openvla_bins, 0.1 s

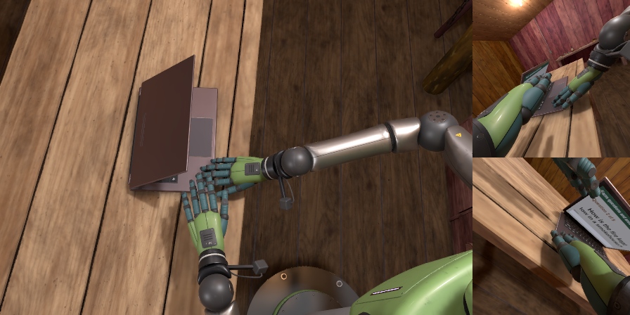R 1 82 1161, -22 36 91, -98 -11 -19, 34, tips 56 104 74, 27 147 92, 4 159 95, -18 149 93, -40 123 85. L -51 139 1037, 2 -19 98, 26 95 18, 30, tips 56 -104 74, 27 -143 97, 4 -154 102, -17 -143 101, -40 -123 85. Camera 1917, 5 -38 -92

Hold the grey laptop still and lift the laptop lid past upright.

128 128 128 128 128 128 49 128 128 128 128 127 129 128 128 128 128 128 129 128 128 128 127 117 131 128 128 128 79 128 128 128 128 128 128 128 128 128 128 128 128 128 128 128
